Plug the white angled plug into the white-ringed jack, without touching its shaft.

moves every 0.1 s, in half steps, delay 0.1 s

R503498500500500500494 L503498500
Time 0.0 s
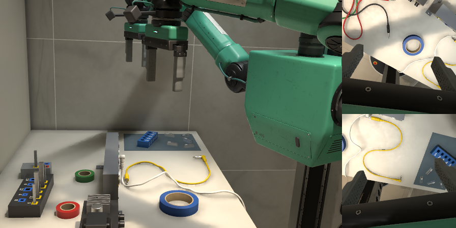C515 R475546571500600500449500586110e519497652 L500542463501600500449500586110e579500415

R504510493500502503500
R504530482499506507482
R506556469496510513500
R504578459494514517487
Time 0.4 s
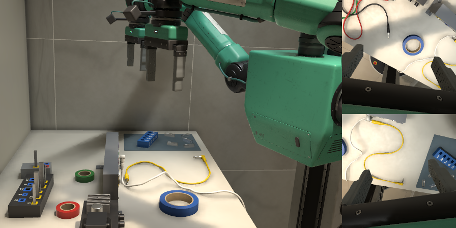C515 R475553567495600499452499588091e518497651 L500542463501600500449500586110e579500415

R504588453492518520500
R507592450492518520487
R507594450492518520500
R505594449490518521487
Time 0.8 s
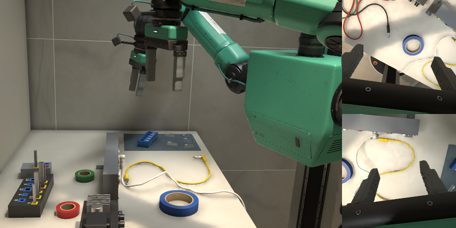C515 R475573557480598496465497594065e513495644 L500542463501600500449500586110e579500415

R505594449492518523500
R507594450493516521488e440496418
R507592450492516520500e423528421
R507590453490516518494e413556428
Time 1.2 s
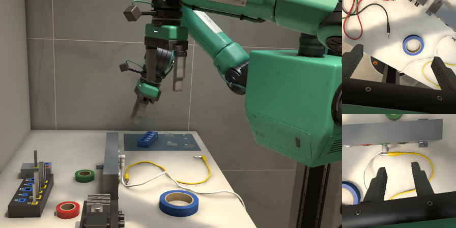C515 R476594546464593495478497598040e501494627 L500542463501600500449500586110e579500415

R506574460492514517500e425558437 L503498500
R506552472493510513500e449540446
R504528482496506507500e472520463
R506510491
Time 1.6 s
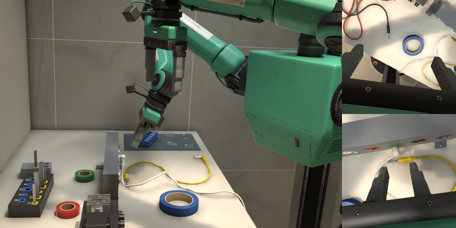C515 R476606539455589494487500599034e489502616 L500542463501600500449500586110e579500415

R504500499499500501500
hold
R500498500500500500496
R493508499
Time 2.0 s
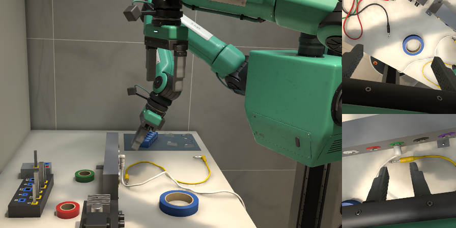C515 R476607539455589494487500599033e489502615 L500542463501600500449500586110e579500415

R480524497500500500492
R470534496
R470538496501500501497
R476534496
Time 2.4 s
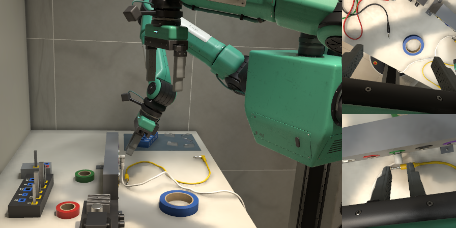C515 R470614538455589494487500599022e486506613 L500542463501600500449500586110e579500415

R483528497
R493516499
R500506500
hold
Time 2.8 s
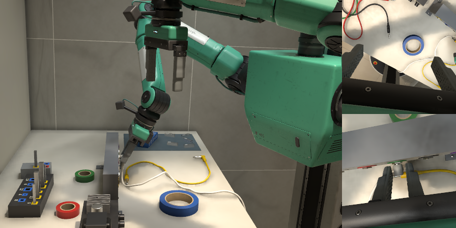C515 R468618538454589494487499599022e484509611 L500542463501600500449500586110e579500415

R503498500500500500478
hold
hold
hold
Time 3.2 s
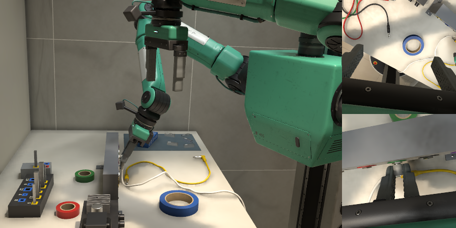C515 R468618538455589494487499599013e484509611 L500542463501600500449500586110e579500415

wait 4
R503496500
R503494500
hold
hold
R511494500
R518494501
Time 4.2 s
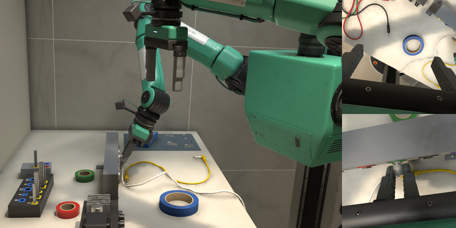C515 R468618538455589494487499599013e484509611 L500542463501600500449500586110e579500415

R533494504
R542494506
R545494505
R538494504
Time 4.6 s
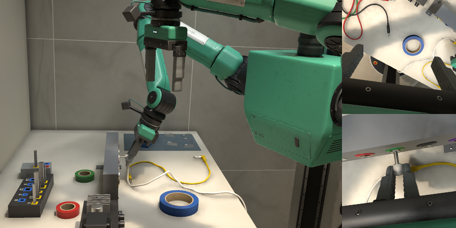C515 R475618539454589494487500599013e484508610 L500542463501600500449500586110e579500415

R527496501
R520494497
R514482483e500494486
R510470465e496500484
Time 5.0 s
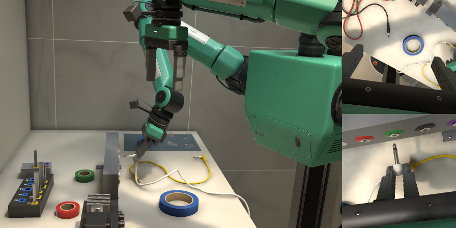C515 R479616538454589494487500599013e484507608 L500542463501600500449500586110e579500415

R508472443e487508462
R510486425e481510434
R510506425e474530429
R508520435e474542441
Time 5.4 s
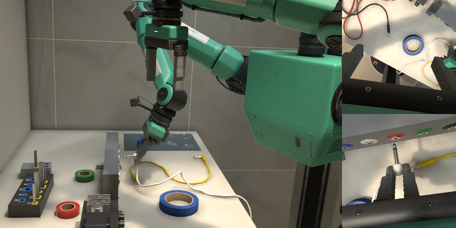C515 R480613523454589495487499599013e480510597 L500542462501600500449500586110e579500415

R505524455e479540456
R503520475e483536477
R503510489
hold
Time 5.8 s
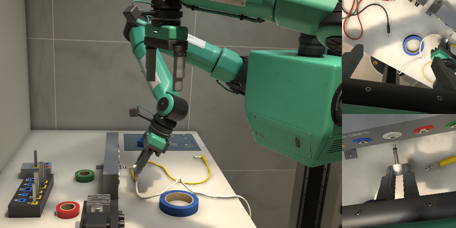C515 R480618516454589495487499599013e477517590 L500542463501600500449500586110e579500415

hold
hold
hold
hold
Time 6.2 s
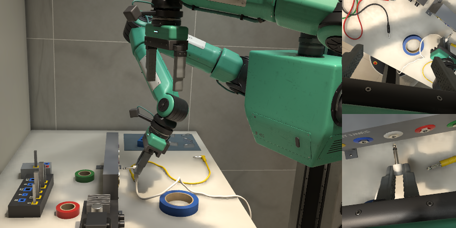C515 R480618516454589494487499599013e477517590 L500542463501600500449500586110e579500415

hold
hold
hold
R494500500
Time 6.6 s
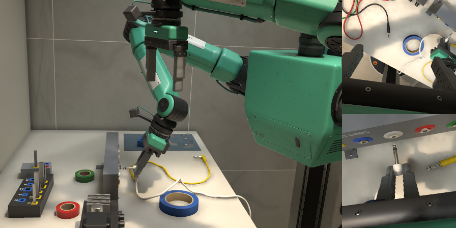C515 R480618516454589494487499599013e477517590 L500542463501600500449500586110e579500415

R487500499499500499500
R484500499
R484498499
R483498497
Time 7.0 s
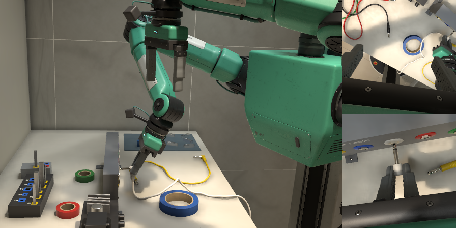C515 R477618516455589494487500599013e477517592 L500542463501600500449500586110e579500415

R479498496
R479498496
R473498496e497510506
R469498494
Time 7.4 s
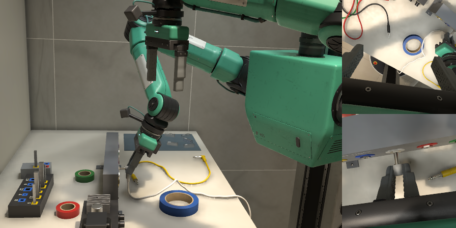C515 R473618516456590494487500599013e477518593 L500542463501600500449500586110e579500415

R472496494
R476496496
hold
hold
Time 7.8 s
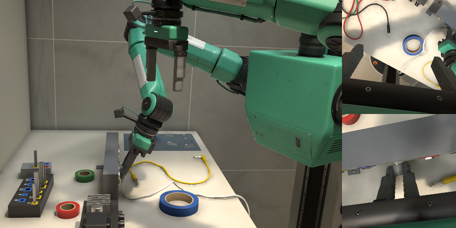C515 R470618515456590494487500599013e477518594 L500542463501600500449500586110e579500415

hold
hold
hold
hold
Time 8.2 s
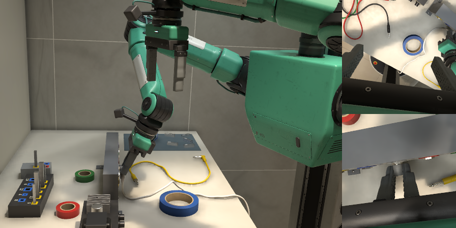C515 R470618515456590494487500599013e477518594 L500542463501600500449500586110e579500415

hold
hold
hold
hold
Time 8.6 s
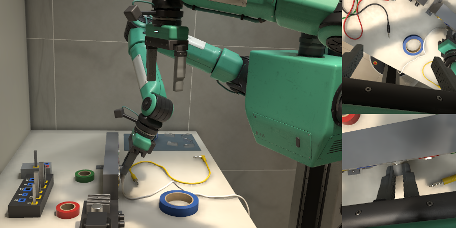C515 R470618515456590494487500599013e477518594 L500542463501600500449500586110e579500415

R497496497
R503496500
R504496499
hold
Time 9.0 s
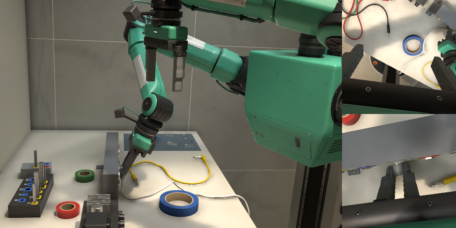C515 R470618515455589494487500599013e477518593 L500542462501600500449500586110e579500415

hold
R503496500499500501515
hold
hold
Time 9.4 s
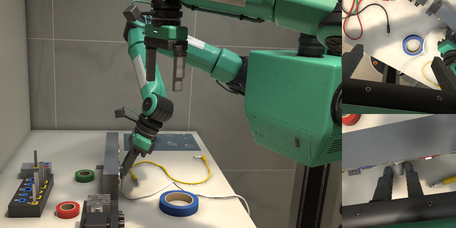C515 R470618515455589494487500599028e477518594 L500542463501600500449500586110e579500415

R503498500
R508490500501500501504
R520476503
R533460504500500500524
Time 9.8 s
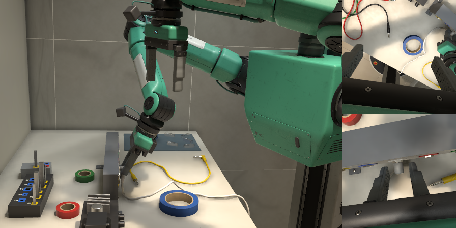C515 R472616515455589494487500599032e477516593 L500542463501600500449500586110e579500415

R545448508e513474507
R555444510500500500540e514470508
R559444508500500500538e516466504
R552450507500500500533e514470500
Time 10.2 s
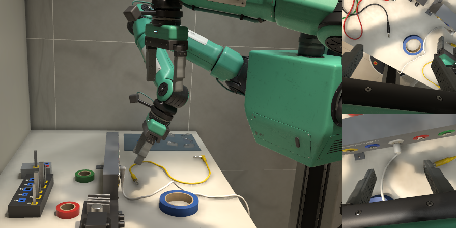C515 R483604517455589493487501599094e481509595 L500542463501600500449500586110e579500415

R540462506e511478497
R524478504e508488497
R511492503e503496497
Re500502497
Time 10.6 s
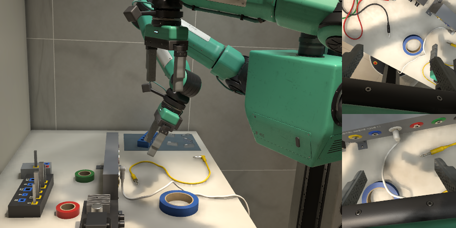C515 R489599518455589493487501599110e483505596 L500542462501600500449500586110e579500415

hold
hold
hold
hold
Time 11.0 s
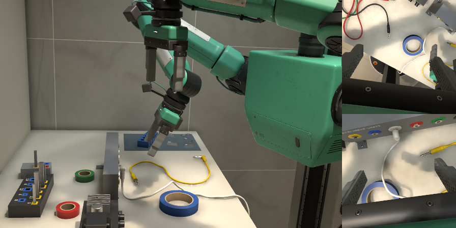C515 R489599518455589493487500599110e483505596 L500542463501600500449500586110e579500415

hold
hold
hold
hold
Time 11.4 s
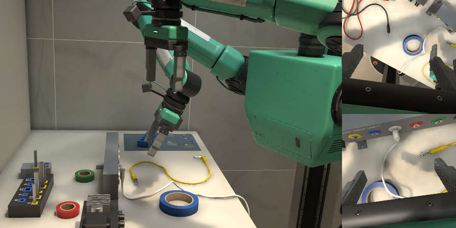C515 R489599518455589494487500599110e483505596 L500542463501600500449500586110e579500415

hold
hold
hold
hold
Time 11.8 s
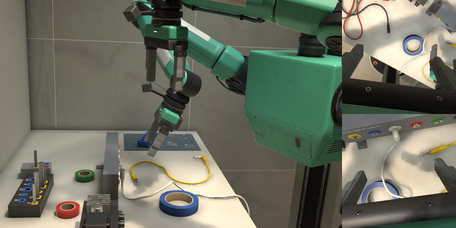C515 R489599518455589494487500599110e483505596 L500542463501600500449500586110e579500415

done
